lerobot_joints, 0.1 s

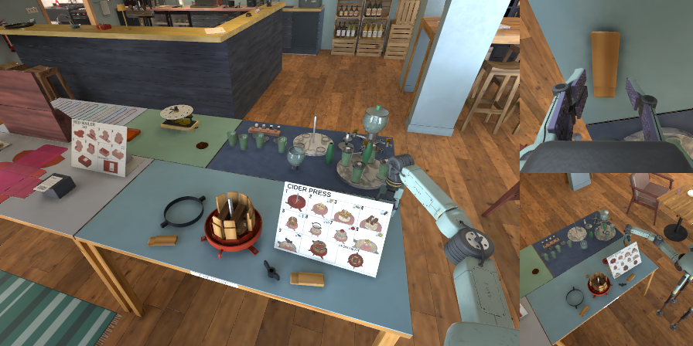R joints 8 95 -83 42 -92 98 47, 905 151 70, 1 0 -100, 22 97 1, 55. Torso joints 608. Base. Camera -54 393 952, 74 25 -62, 29 -95 -4
{"j1.pos": 8.4, "j2.pos": 95.1, "j3.pos": -82.6, "j4.pos": 42.0, "j5.pos": -92.4, "j6.pos": 98.0, "j7.pos": 46.6, "grip.pos": 46, "t1.pos": 607.9, "forward.pos": 0.0, "left.pos": 0.0, "turn_left.pos": 0.0}

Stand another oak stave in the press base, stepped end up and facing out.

{"j1.pos": 8.0, "j2.pos": 94.3, "j3.pos": -83.1, "j4.pos": 41.0, "j5.pos": -92.6, "j6.pos": 97.7, "j7.pos": 46.9, "grip.pos": 46, "t1.pos": 607.9, "forward.pos": 0.1, "left.pos": -0.1, "turn_left.pos": 0.0}
